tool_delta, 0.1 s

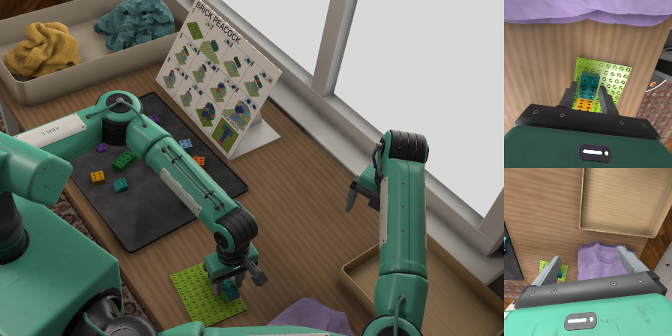R 353 947 765, 0 100 0, 81 0 -58, 110. L 60 1163 723, 0 100 -1, -88 -1 -48, 43. Camera 1225, 7 73 68, 100 -10 0

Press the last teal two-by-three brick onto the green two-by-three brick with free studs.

R500500500500500500500 L499499470500500498500
